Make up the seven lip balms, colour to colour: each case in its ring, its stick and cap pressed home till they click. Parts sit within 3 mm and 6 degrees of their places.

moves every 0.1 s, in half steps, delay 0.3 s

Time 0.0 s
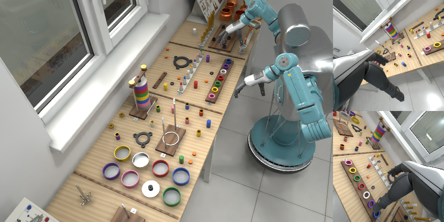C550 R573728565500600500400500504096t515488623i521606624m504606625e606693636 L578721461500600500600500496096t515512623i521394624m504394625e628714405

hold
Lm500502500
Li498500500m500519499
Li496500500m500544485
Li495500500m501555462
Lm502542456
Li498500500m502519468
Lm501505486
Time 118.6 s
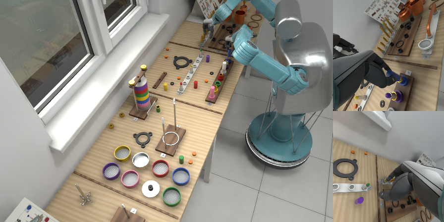C550 R547745612500600500450500587024t515519625i515574626m507544574e609694645 L580764594500600501550501413008t515469624i515437625m507456563e577696503

L500526500t507453472i511545470
L500520500t507452471i511545469
L500520500m500500499
L500526500t507455472i511547468e499504507
L499530498t507456474
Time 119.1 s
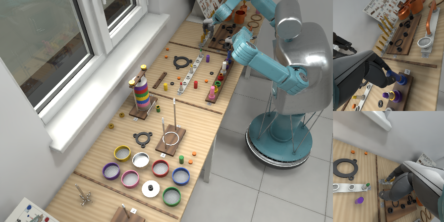C550 R547745612500600500450500587024t515519625i515574626m507544574e609694645 L580767594500600501550501413006t515468623i515438625m507455564e576697504

L499532498t507456473i511548469
hold
hold
hold
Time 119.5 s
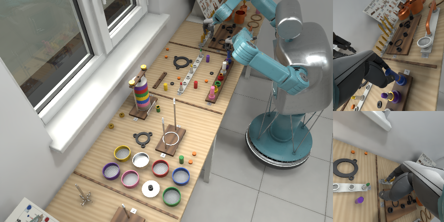C550 R547744612500600500450500587024t515519625i515574626m507544574e609694645 L581768594499600502550502413004t515464622i515435625m507455563e576697504

L499516498
Lt504467482i508541480
L497508499t501488496i502515496
L499500498t500501500i500499500
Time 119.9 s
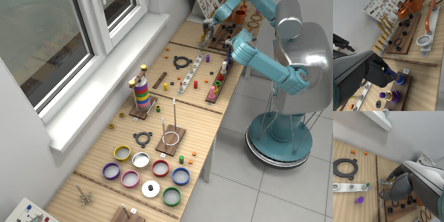C550 R547745612500600500450500587024t515519625i515574626m507544574e609694645 L581769594499600502550502413004t516463622i515433625m507455563e576698504

Lt500501500
L500502500t500501500i500498500
Lt500501500i500498500
L500498500t500507500i500495500m500500502
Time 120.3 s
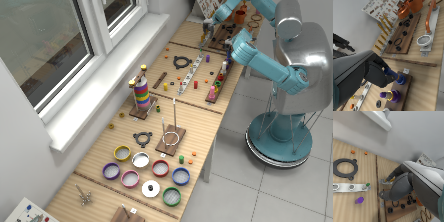C550 R547745612500600500450500587024t515519625i515574626m507544574e609694645 L580769594500600501550501413007t515465623i515432625m507455563e576698504

L500482500t500515501i500491500m500501506
L497460499t500514501i501494500m500502507
L485446488t500509501i501498500m499501507
L468444472t500503501i500502500m499500506
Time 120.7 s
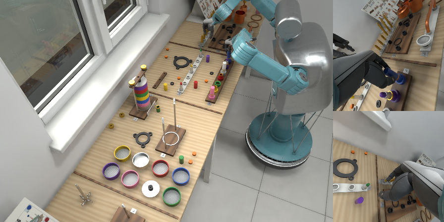C550 R547745612500600500450500587024t515519625i515574626m507544574e609694645 L581769594500600501550501413013t515469623i515428625m507455564e576698504

L448460450e497492437
L432478436
L423490429i500501500m500500501
L420494426
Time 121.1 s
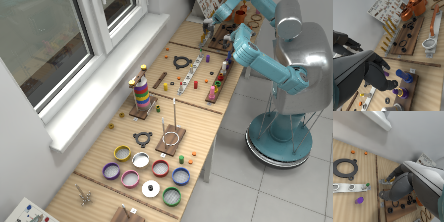C550 R547745612500600500450500587024t515519625i515574626m507544574e609694645 L576758590500600501550501413025t515481624i515424625m506457572e576695499

L420494426
L421492428498500501500e500522433
L421492428e503520440
L423492429e502524447
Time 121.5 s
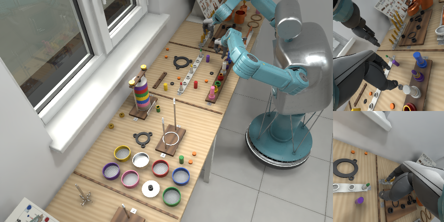C550 R547745612500600500450500587024t515519625i515574626m507544574e609694645 L560756575500600501550501413025t515481624i515425625m506457574e574698482

L423494429e501526454
L421492428
L421492428
L423494429
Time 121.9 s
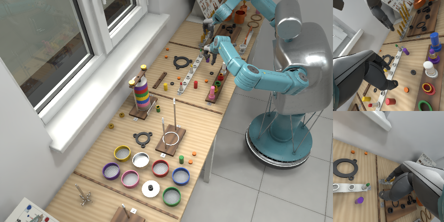C550 R547745612500600500450500587024t515519625i515574626m507544574e609694645 L543754559500600501550501413025t515481624i515425625m506457574e574704469

L436496441
L452496455
L475496477
hold
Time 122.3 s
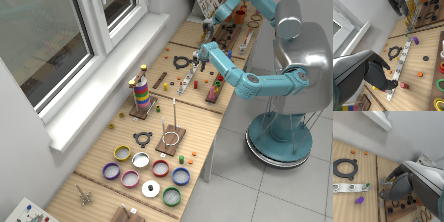C550 R547745612500600500450500587024t515519625i515574626m507544574e609694645 L526752544500600501550501413025t515481624i515425625m506457574e574710461

L498500501
hold
B501501500
B504508500
B510520500
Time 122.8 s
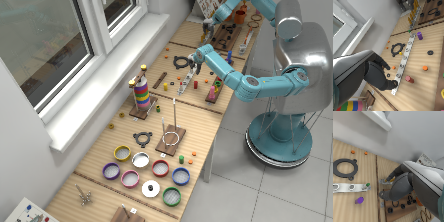C550 R547745612500600500450500587024t515519625i515574626m507544574e609694645 L522752540500600500550501413025t515481624i515425625m506457574e574712460

B518532500
B524542501
B526548501
B526549501
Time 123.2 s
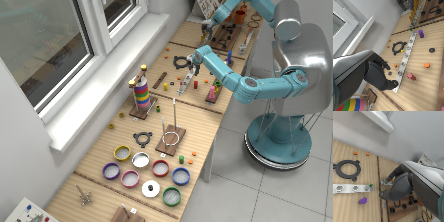C550 R544744607499600499450500587024t515519625i515574626m507544574e606694641 L518752535499600500550501413025t515481624i515425625m506457574e571712457

B524544500
B520536500
B514524500
B506511500
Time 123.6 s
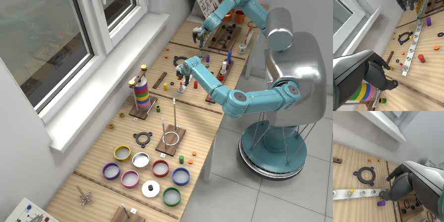C550 R528745588500600500450500587024t515519625i515574626m507544574e592694623 L503752516499600500550501413025t515481624i515425625m506457574e557712439

L504498503
hold
hold
hold
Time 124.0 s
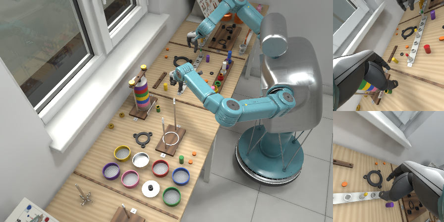C550 R521745580500600500450500587024t515519625i515574626m507544574e583694613 L496752508500600501550501413025t515481624i515425625m506457574e548712428

hold
hold
R497520495500486500500 L495504498502484499500
R496544488500474500500 L487508496504468498500
R494564483500468500500 L481510494504462500500
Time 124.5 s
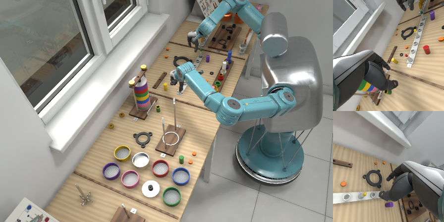C550 R522745580500600500450500587024t515519625i515574626m507544574e584694613 L497752508499600500550501413025t515481624i515425625m506457574e549712429

R491572482500468500500 L478512491504460500500
R493568481500468500500 L477512489504460500500
R495552487500470500500e497520513 L478512491504460500500e503486505
R499528494500482500500 L478512491504462500500e501484511
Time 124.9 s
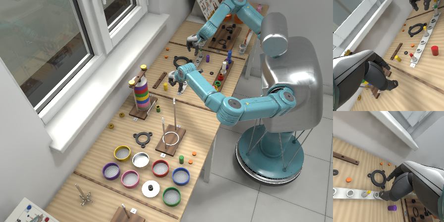C550 R521752578500600500438500578024t515519625i515574626m507544574e583698616 L494753508500600502565502424025t515481624i515425625m506457574e550711428

R499508498 L478512491504462500500
L478514491504460498500
L478512491504460498500
L476512492504460500500
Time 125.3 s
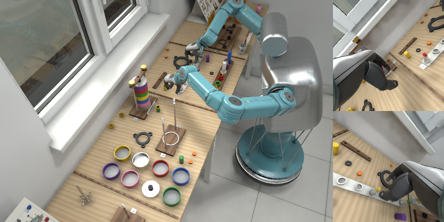C550 R520764575500600500423500564024t515519625i515574626m507544574e582703618 L489756506499600505584504446025t515481624i515425625m506457574e550708429

L476512492504462500500
L478514491504462500500
L477514489504460500500e493494526
L478512491504460500500
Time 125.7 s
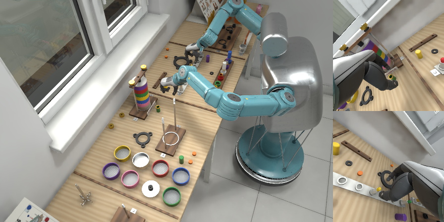C550 R520764575500600500423500564024t515519625i515574626m507544574e581703618 L484758504498600508596504473025t515481624i515425625m506457574e549707432

L478512491504460500500
L478514491504460498500
L476514492504462498500
L476514492504462500500
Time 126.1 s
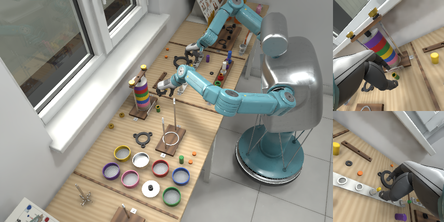C550 R520764575500600500423500564024t515519625i515574626m507544574e582703618 L479761502496599511600504502025t515481624i515425625m506457574e548707437

L478512491504460500500e491504536
L478512491504460500500e490506541
L478512493504462500500e492508538
L481512494504462498500e491510545
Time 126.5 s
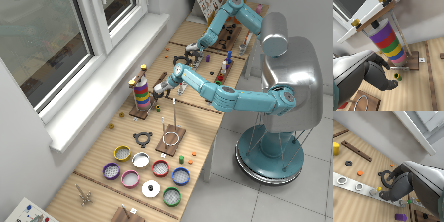C550 R520764575500600500423500564024t515519625i515574626m507544574e581703618 L474764500493599512595503530025t515481624i515425625m506457574e546708443

L486508494502464499500
L492504497503476501500
hold
L500500500500500500500
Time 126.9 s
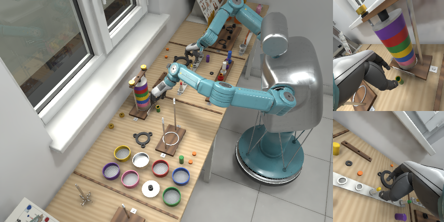C550 R520764575500600500423500564024t515519625i515574626m507544574e582702618 L470767499491599513583500556025t515481624i515425625m506457574e544710452

hold
hold
hold
hold
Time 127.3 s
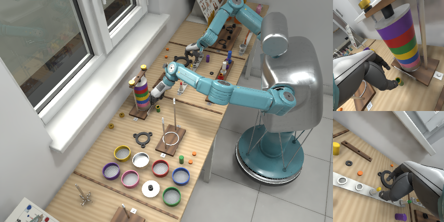C550 R520764575500600500423500564024t515519625i515574626m507544574e582702618 L469767498489598513576500565025t515481624i515425625m506457574e543711455

hold
R501500502
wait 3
R499528498500498500500t500506500i500494500
R499554498
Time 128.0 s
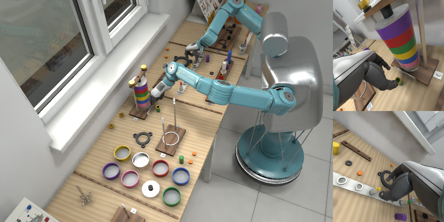C550 R520764576500600500423500564024t515519625i515574626m507544574e582702618 L469767498489599513577500564025t515481624i515425625m506457574e543711455

R500566500t500506500i500494500
R500556500t500504499i500495499
R500538500t500502500
R500520500t500504500i500494500
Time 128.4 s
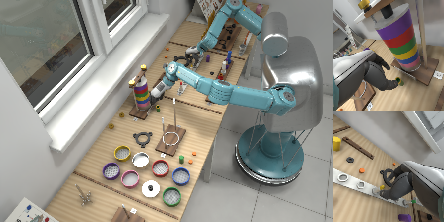C550 R520771575500600500423500564017t515524625i515569626m507544574e580705618 L469767498489599513577500564025t515481624i515425625m506457574e543711455

Ri500496500
R500502500t500505500i500496500
Rt499505500i500495500
Rt499505500
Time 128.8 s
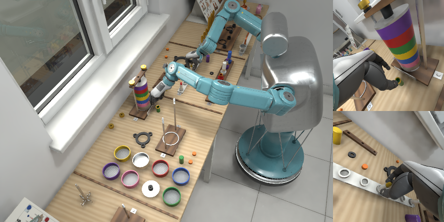C550 R520778575500600500423500564011t515528624i515564626m507544574e578710618 L469767498489599513577500564025t515481624i515425625m506457574e543711455

Rt500505500i501495500
Rt501504498i501495498
R500498500t502510496i502490496m500500498
R500482500500496500500t502516494i503485494m500500497
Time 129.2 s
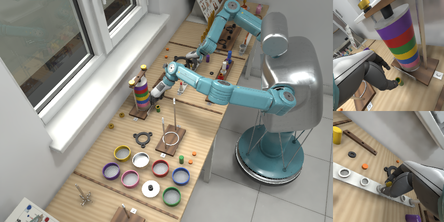C550 R520778575500600500423500564005t515532625i515560626m507544574e578710618 L469767498489599513577500564025t515481624i515425625m506457574e543711455

R503464496500490500500i502486495m500500497
R516452478500486500500m500500497e515468499
R528450459500486500500m500500497
R543458438500486500500m500500497
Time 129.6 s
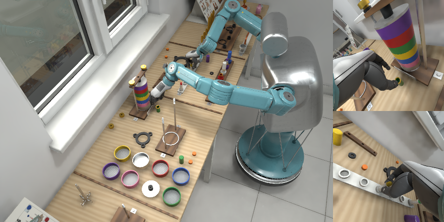C550 R520775575500600500422500562003t516534624i517559625m507544572e579709619 L468767498489599513577500564025t515481624i515425625m506457574e543711455

R552472426499488498500
R556482420499488498500m500500497
R558488416500486500500e485476454
R558492416500486500500e484476447
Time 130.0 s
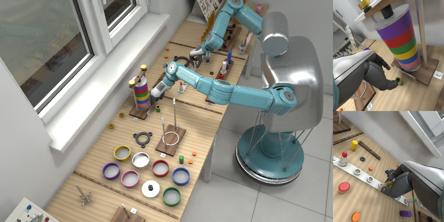C550 R527766565500600500416500554002t515534624i516559625m507544568e581703617 L469767498489599513577500564025t515481624i515425625m506457574e543711455

R558494419499486498500m500500497e485478445
R557492417499486498500e487476439
R558494419500488500500
R548496431500488500500m500501499
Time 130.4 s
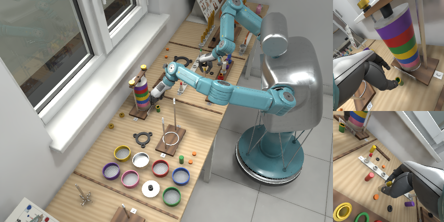C550 R539764548500600500411500545003t515534624i516559625m507544566e577698607 L468767498489599513577500564025t515481624i515425625m506457574e543711455

R535496449499488498500
R520498474499492498500
hold
R500500500
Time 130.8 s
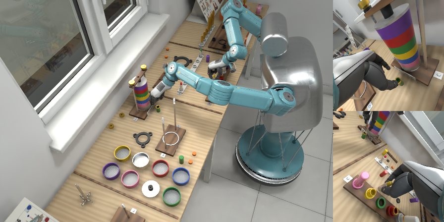C550 R550763532500600500407500536003t515534624i516559625m507545563e575694594 L469767498489599513577500564025t515481624i515425625m506457574e543711455

hold
hold
R499510498499500503500
R501522497500500504500
R502524499
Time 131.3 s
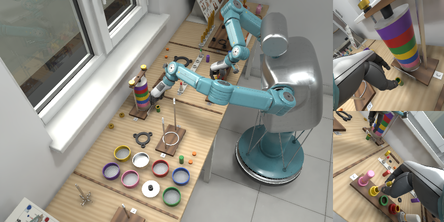C550 R552762530500600500406500534003t515534624i516559625m507545563e574693592 L469767498489599513577500564025t515481624i515425625m506457574e543711455

R500520500
R498516501
R500516500
hold
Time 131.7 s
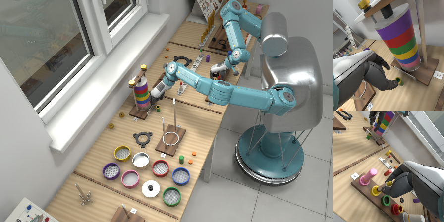C550 R552766530498600500406498534003t515534624i516559625m507545563e573695590 L469767498489599513577500564025t515481624i515425625m506457574e543711455

hold
R500500500
hold
R500502500t502519493i503481492
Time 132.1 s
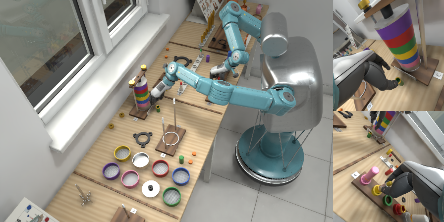C550 R551769530498600500406498534003t515534624i516559625m507545563e572696590 L469767498489599513577500564025t515481624i515425625m506457574e543711455

R500512500t504534484i507467482m500500501
R500524500t507546471i511456468
R500526500
R500522500t508546471i511455467m500500499
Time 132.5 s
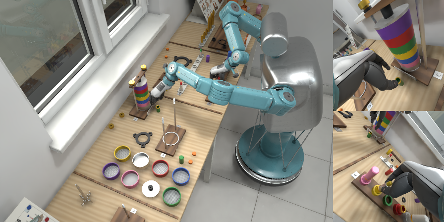C550 R551769530498600500406498534003t515534624i516558625m507545563e572696590 L469767498489599513577500564025t515481624i515425625m506457574e543711455

R500518500
R500524500t508544472i512453466
R498528501t507544471i511453467
R499530503
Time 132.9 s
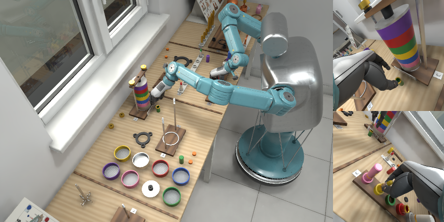C550 R552773530498600500406498534000t515537623i516560625m507545563e570699589 L469767498489599513577500564025t515481624i515425625m506457574e543711455

R499530503501500497500
hold
hold
hold
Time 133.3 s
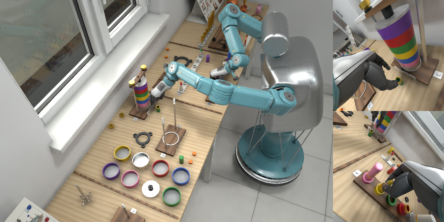C550 R552774529497600500406497534000t514538622i516561625m507545563e570699588 L469767498489599513577500564025t515481624i515425625m506457574e543711455

R497512504t504524489i505472488e501498497 L496530502i500501500
R497500504t501500500i500499500 L496558502t500495500i500504500
R496500502t500499500i500501500 L498566501t500498500i500502500
Rt499499500i499502500 L500556500t500498500i500502500
Rt500500499i500502499 L502538499t500494499i501507499m500500499
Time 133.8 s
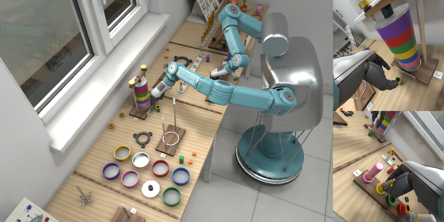C550 R552774530497600500406497534000t514538622i516561625m507545563e570699588 L469769498489598513577500564025t515481624i515425625m506457574e543712455

R500500500t500499499i500502499 L500520500t500496500i500505500m500500501
Rt501489501i500509500m500499504 L500508500t500496500
Rt501482501i500514500m499499506 L500502500500498500500t499497500i499503500
Rt501486502i500509501m499500507 Lt500497500i500504500
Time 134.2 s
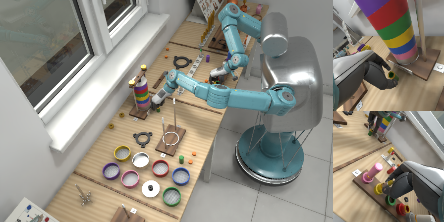C550 R551774530498600500406498534004t514535622i515564625m507545563e570698588 L469781499489599513577500564019t515477624i515429625m506457574e541717455

Ri500503500m499500506 Lt500496500i500504500
Rm500500505 Li500504500
Rm500499504 Lt500496500i500504500
R500498500 L500498500500502500500t500497499i500504499m500500499
